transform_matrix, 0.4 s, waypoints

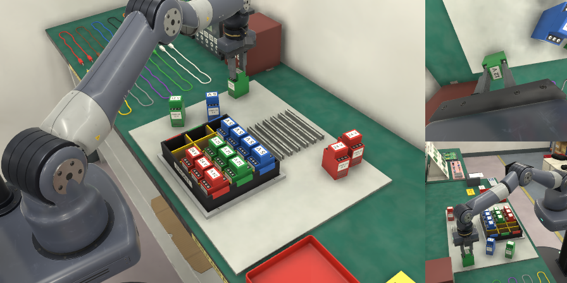R 653 309 88, 0 0 -100, -99 -13 0, 27. Base. Camera 81 -622 756, 34 68 -65, 86 -50 -7
matrix: 0.134 -0.991 0.000 0.653 -0.991 -0.134 -0.004 0.309 0.004 0.000 -1.000 0.088; gripper: 0.027
base: 0.000 0.000 0.000

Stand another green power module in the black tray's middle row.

matrix: 0.126 -0.992 0.006 0.646 -0.992 -0.126 0.003 0.302 -0.002 -0.007 -1.000 0.170; gripper: 0.000
